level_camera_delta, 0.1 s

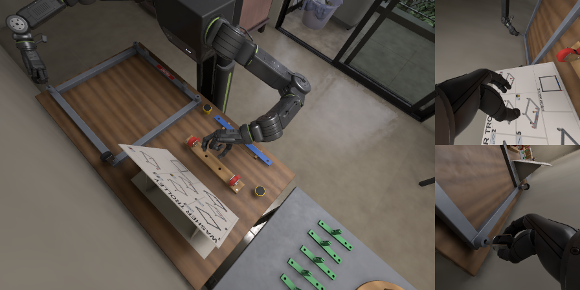R -706 765 680, -31 90 -31, 71 0 -70, 22, tips 12 21 104, 20 56 105, 6 56 106, -8 35 47, -18 35 43. L 40 649 305, -45 76 -46, 88 31 -36, 43, tips 13 -12 104, 20 -67 105, 5 -67 105, -8 -34 55, -18 -33 51. Base. Camera 1671, 8 89 45, 100 -8 0

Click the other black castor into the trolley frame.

R500501500500501500485t501518495i499492498m499491497r500499501l500500500 L500500500500500500501t500500500i500500500m500500500r500500500l500500500 B500500500
